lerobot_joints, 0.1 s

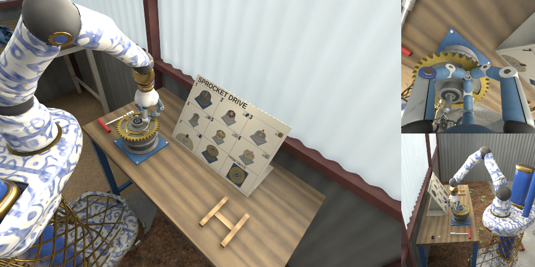R joints -80 -41 -123 121 -51 46 105, 291 -310 116, 1 0 -100, -42 -91 0, 12, tips 0 -14 132, 12 6 132, -12 7 132. Torso joints 576. Base. Camera -366 -582 756, 69 6 -72, 16 -99 7
{"j1.pos": -80.1, "j2.pos": -41.5, "j3.pos": -122.5, "j4.pos": 121.5, "j5.pos": -50.9, "j6.pos": 45.6, "j7.pos": 104.9, "grip.pos": 8, "thumb_x.pos": 0.0, "thumb_y.pos": -14.1, "thumb_z.pos": 131.9, "index_x.pos": 12.0, "index_y.pos": 6.4, "index_z.pos": 131.6, "middle_x.pos": -12.3, "middle_y.pos": 6.9, "middle_z.pos": 131.7, "t1.pos": 576.2, "forward.pos": 0.0, "left.pos": 0.0, "turn_left.pos": 0.0}

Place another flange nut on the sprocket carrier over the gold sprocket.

{"j1.pos": -80.2, "j2.pos": -41.6, "j3.pos": -122.6, "j4.pos": 121.4, "j5.pos": -51.0, "j6.pos": 45.5, "j7.pos": 104.9, "grip.pos": 11, "thumb_x.pos": 0.0, "thumb_y.pos": -16.1, "thumb_z.pos": 132.0, "index_x.pos": 14.0, "index_y.pos": 7.6, "index_z.pos": 131.8, "middle_x.pos": -14.4, "middle_y.pos": 8.0, "middle_z.pos": 131.9, "t1.pos": 576.2, "forward.pos": -0.1, "left.pos": 0.0, "turn_left.pos": 0.0}
